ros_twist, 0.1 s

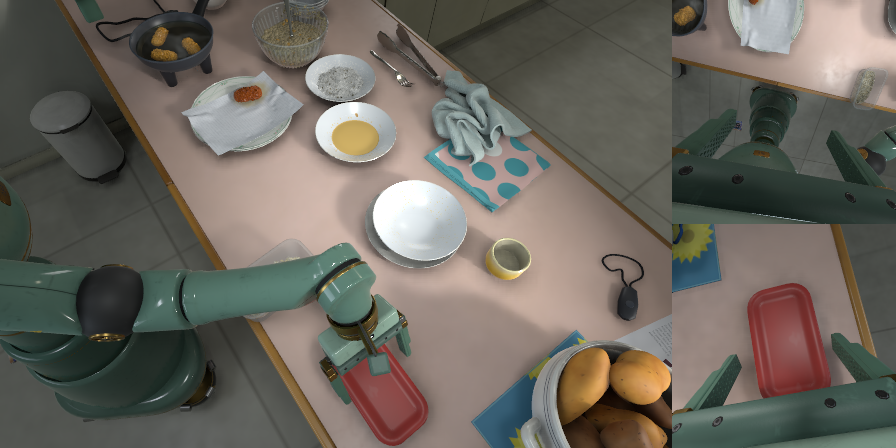R 502 -581 58, 1 -47 -88, -100 0 -1, 110. L 411 -23 423, 0 0 -100, 0 -100 0, 110. Camera 385 -633 697, 30 41 -86, 82 -58 1

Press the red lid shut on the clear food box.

right_twist: {linear: {x: -0.007, y: -0.044, z: -0.082}, angular: {x: 0.00, y: 0.00, z: 0.00}}
right_gripper: {position: 0.110}
left_twist: {linear: {x: 0.000, y: 0.000, z: 0.000}, angular: {x: 0.00, y: 0.00, z: 0.00}}
left_gripper: {position: 0.110}
